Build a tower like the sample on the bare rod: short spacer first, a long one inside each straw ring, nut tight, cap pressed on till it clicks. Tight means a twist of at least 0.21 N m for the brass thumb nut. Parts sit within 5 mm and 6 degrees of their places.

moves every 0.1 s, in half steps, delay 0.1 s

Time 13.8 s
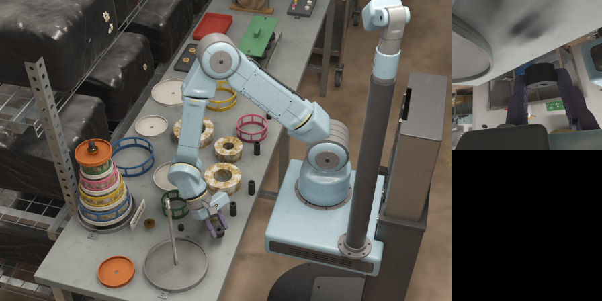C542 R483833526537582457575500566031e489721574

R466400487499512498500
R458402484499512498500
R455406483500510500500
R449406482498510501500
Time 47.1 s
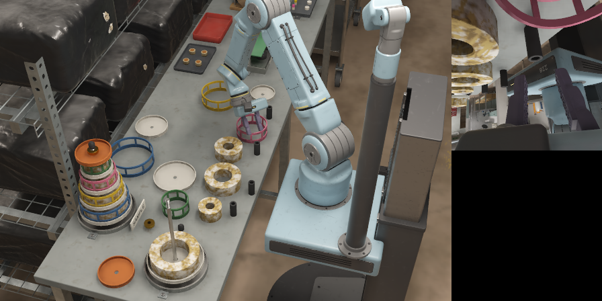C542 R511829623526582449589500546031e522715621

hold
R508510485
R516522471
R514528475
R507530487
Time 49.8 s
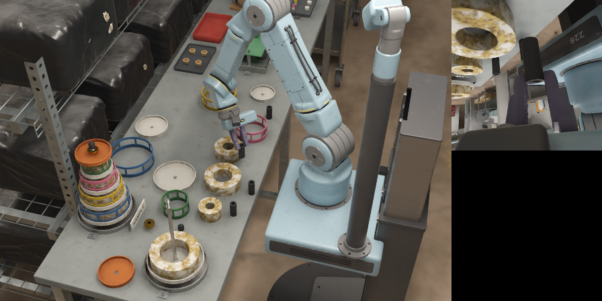C542 R501819595527582450588500547019e521706603

R452450422
R451450420
R450448418
R452450419
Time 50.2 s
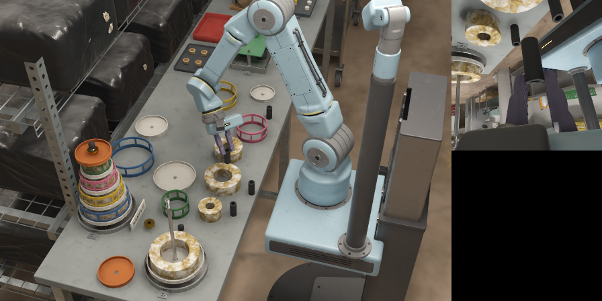C542 R490808577527582450588500547019e523701590

R452450419
R451450420
R451450420
R451450417
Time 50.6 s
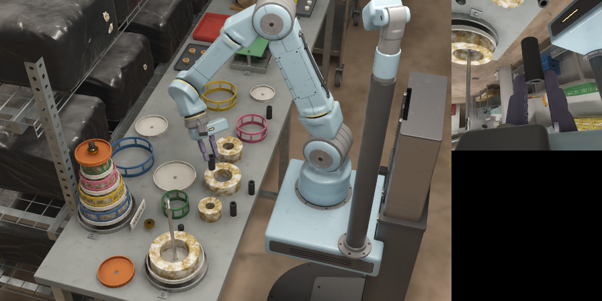C542 R479796559527582450588500547019e524698581

R452450419
R451450417
R450450418
R450450418
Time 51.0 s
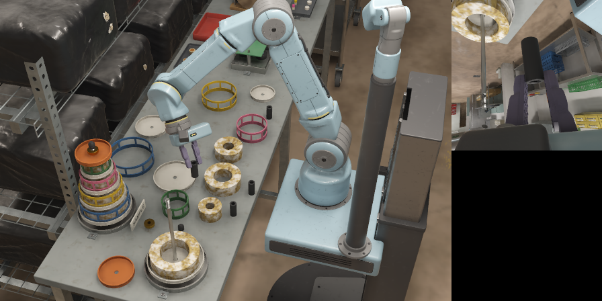C542 R468785541527582450588500547019e522698575

R452450419e471512484
R454452422
R454456427
R465464439
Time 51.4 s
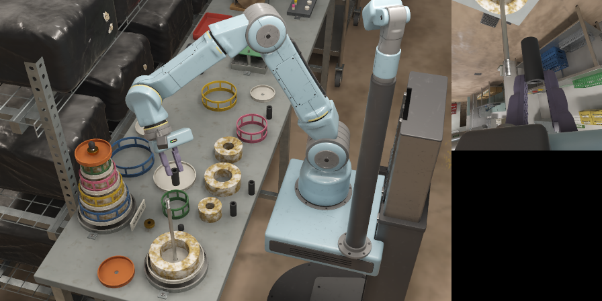C542 R458774524527582450588500547019e516701571

R477474460
R487486480
hold
hold
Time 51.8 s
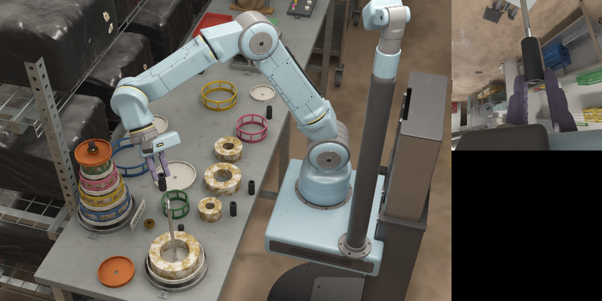C542 R452768514527582449588500547019e511703567

hold
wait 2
R501500502
hold
hold
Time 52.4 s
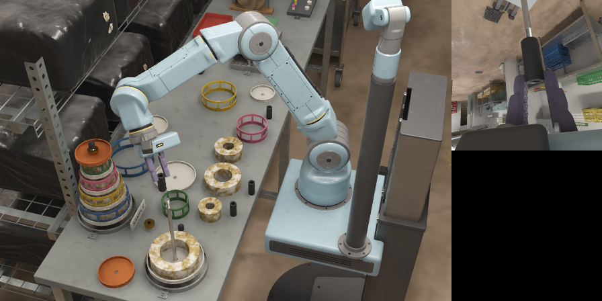C542 R452768514527582449588500547019e511703567

hold
R504502491
R511502478
R515502469
R514504475
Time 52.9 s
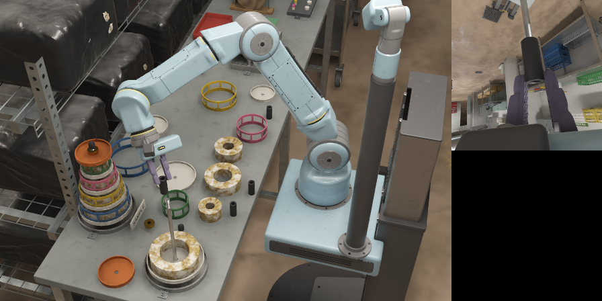C542 R454768511527582449588500547019e512703566

R509510484
R503512494502502499500
R499514498
R500516500500500500500
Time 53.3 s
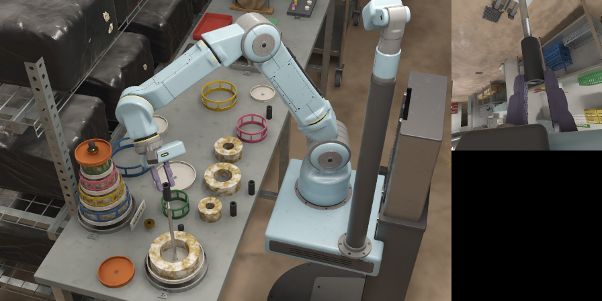C542 R455771508527582450589500546019e512703565

R500526500
R500540500
R500556500
R500570500
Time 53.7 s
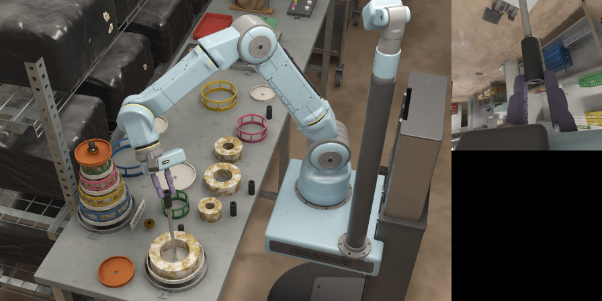C542 R455778508527582450589500546019e510704565

R500576500
R500576500
R503578501
R500578500
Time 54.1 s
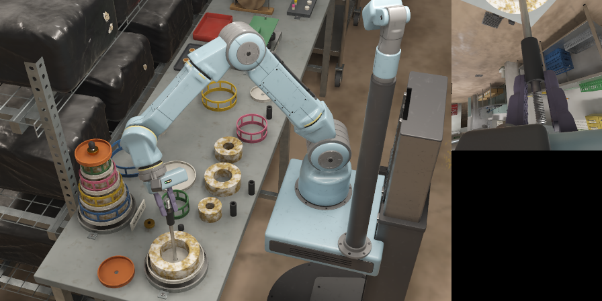C542 R455795508527582450589500547019e504708564

R500578500
R501580502
R499578503
R500578500
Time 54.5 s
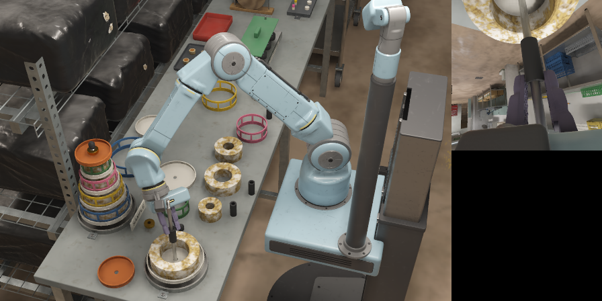C542 R455812508527582450589500547019e495715564

R500570500
R500560500
R500544500
R500530500
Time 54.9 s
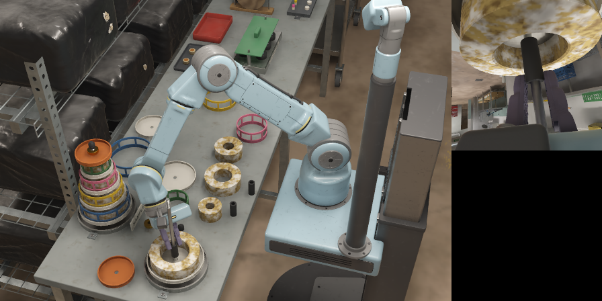C542 R455827508527582450589500546019e487723563

R501516502
hold
R500500500
hold
hold
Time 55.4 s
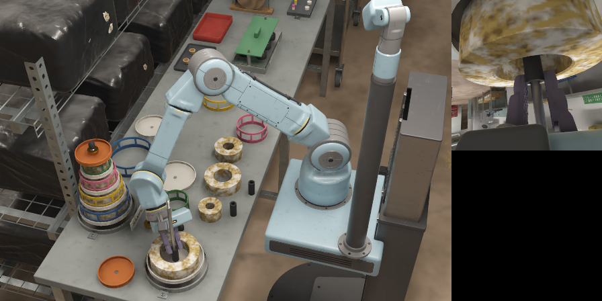C542 R455830508527582450589500546019e484726563

R499500498500500500510
R496500497500500500507
hold
hold
hold
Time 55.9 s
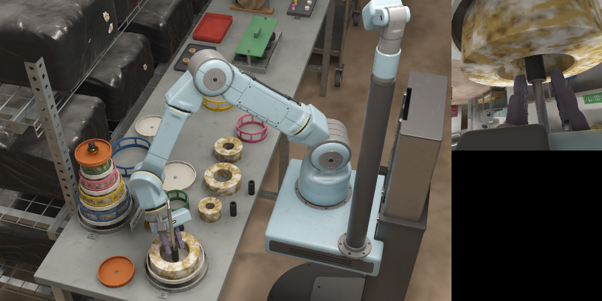C542 R455830508527582450589500546026e484726563

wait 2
R491490518
R479478538501502502500
R468468560504508503500
R462464574505516502488
R460462582506520503500
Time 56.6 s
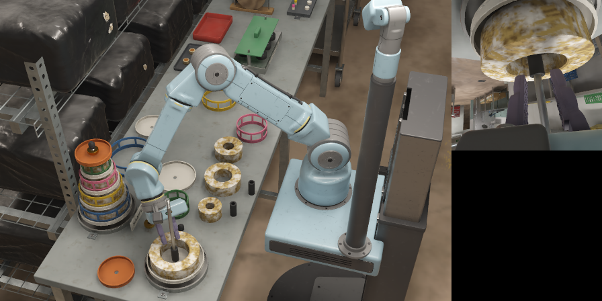C542 R451826515524583450590500544026e486723567

R458464588508522502500
R462470590508522502500
R464476594508524502500
R470482597508522502500
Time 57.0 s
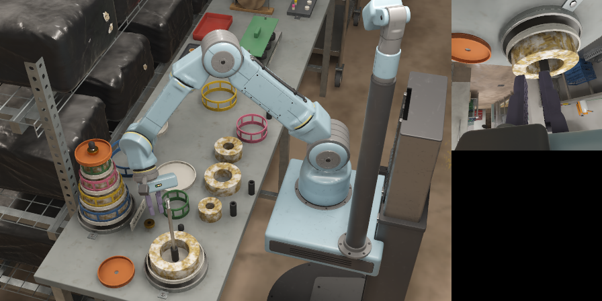C542 R442818534515586451596500529014e492718573

R473490598508522502500
R477496601510522502500
R482502602509522500500
R486510602507522501500
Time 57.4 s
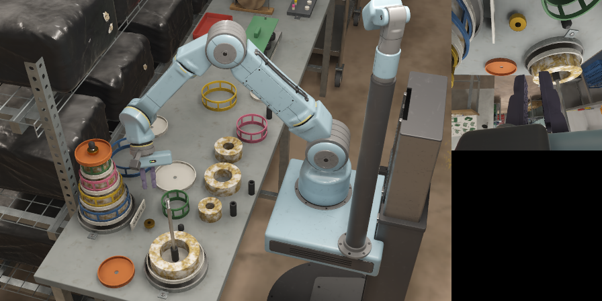C542 R436815556505589455599500512014e495716580

R489516603509524500500
R490520600509524500500
R492524600509522500500
R494528600509522500500
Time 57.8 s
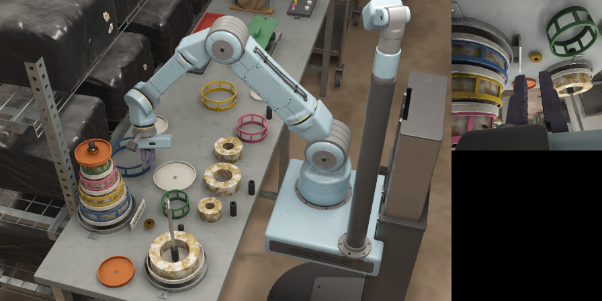C542 R433818579498592461600500494014e495718587

R495530598509522500500
R496532595508522498500
R495532589508520498500e489528540
R493526572506514499500e491526534
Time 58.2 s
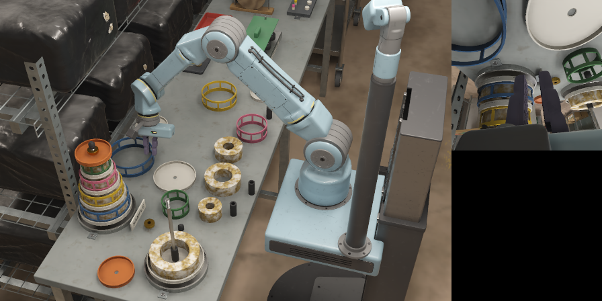C542 R432825600493594467597500478014e492723595

R493520551504508500500
R498510526
R500502509500502500500
hold
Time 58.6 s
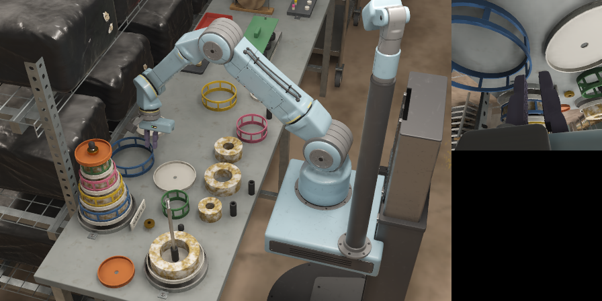C542 R431829612491595471596500471014e491727600

hold
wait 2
R499500498
hold
hold
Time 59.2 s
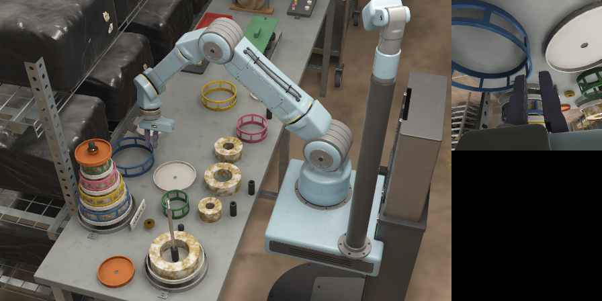C542 R431829612491595471595500470014e491727600

hold
R498514492
R497528486
R498534488
R499528494
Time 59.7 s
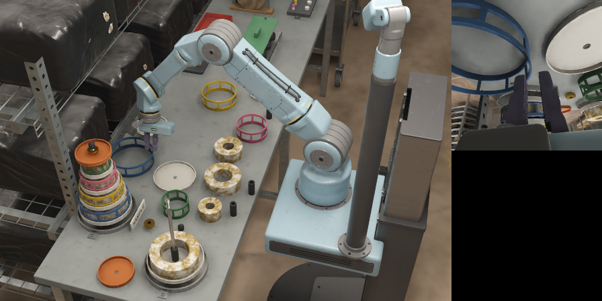C542 R431832610491595471595500470014e489729600

R501522497
R504518498
R504510500
hold
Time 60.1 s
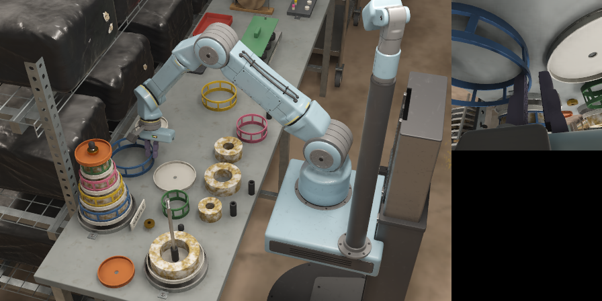C542 R431837609491595471595500470014e488731601

R500500500
hold
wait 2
R500500500500500500486
hold
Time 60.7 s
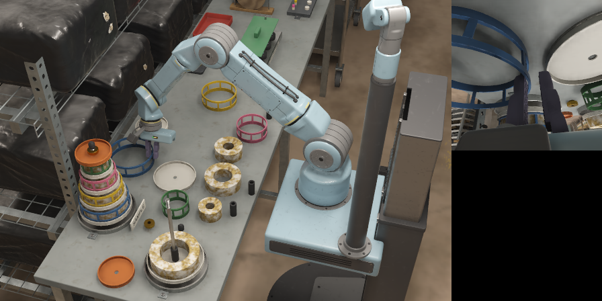C542 R431838610491595471595500470014e488731601

hold
hold
hold
hold
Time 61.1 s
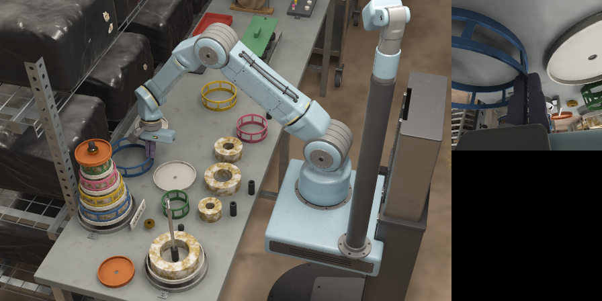C542 R431838610491595471595500470002e488731601

R501488497
R504466495
R514440488500494500500
R523422479500484500500
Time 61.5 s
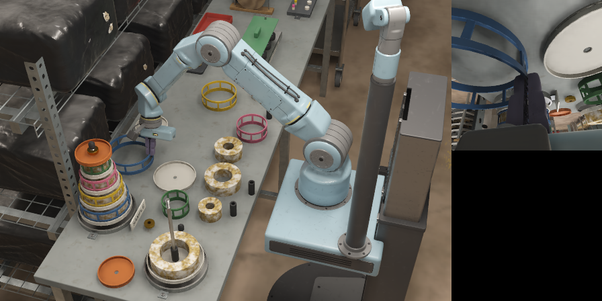C542 R432833609491595471596500471002e489729600

R531412468500478500500
R535410459500474500500
R536410453500474500500
R539414450500474500500
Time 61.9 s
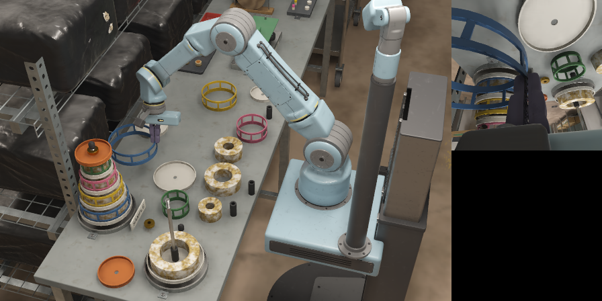C542 R439813601496595470599500487002e499717594

R540416447499474498500
R539418445499474498500
R538422439500474500500
R540422434500474500500
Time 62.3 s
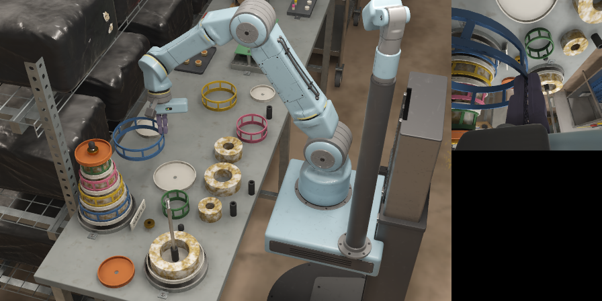C542 R448795589502595469600500507002e511706586

R540428434500474500500
R537432428500474500500
R537438424499474498500
R537442419499474498500
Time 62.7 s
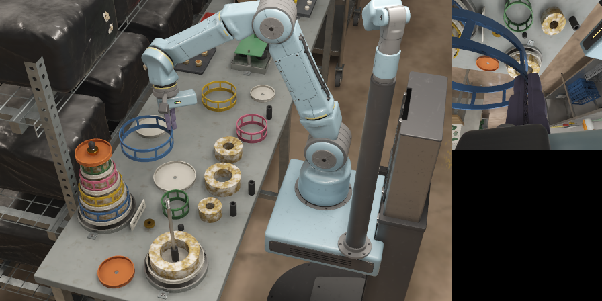C542 R456779574508595471596500526002e524698578

R536448418500476500500
R535456411500476500500
R530466407500474500500
R525478403500474500500
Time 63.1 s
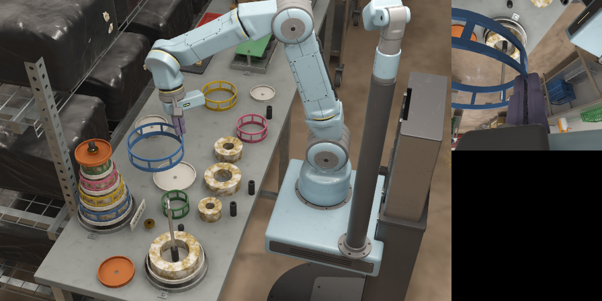C542 R464769555513595473590500544002e533694571

R523490399500474500500
R521504398497474499500
R515518404497476499500
R509530418500480500500
